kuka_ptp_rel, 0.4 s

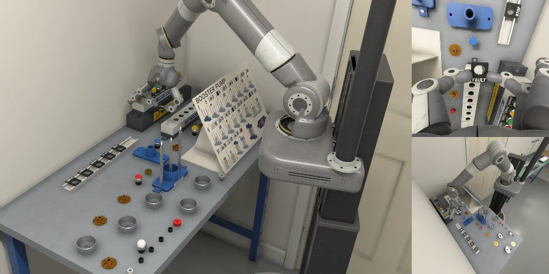R joints 14 45 -26 96 20 55 -59, 569 -297 1005, 8 8 -99, 97 -24 6, 26, tips 0 -27 158, 30 114 166, 0 22 160, -30 111 167. Torso joints 892. Base. Camera 139 1292 1903, 13 -84 -53, -98 -19 6

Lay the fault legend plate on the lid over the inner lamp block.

PTP_REL {A1 -3.37, A2 0.57, A3 -9.36, A4 3.55, A5 8.92, A6 -1.19, A7 22.44}
GRIP(11.2)
